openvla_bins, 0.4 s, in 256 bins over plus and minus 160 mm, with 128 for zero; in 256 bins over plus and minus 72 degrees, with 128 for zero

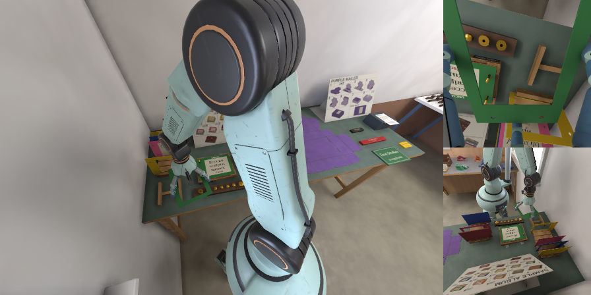R -147 136 649, -1 66 75, -100 -5 3, 142, tips 0 -88 143, 79 45 141, -76 44 143. Base. Head -43 50. Camera 731, 0 -65 -76

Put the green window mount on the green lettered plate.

194 97 155 128 79 71 255 128 128 128 128 128 128 128 128 128 128 128 128 128 128
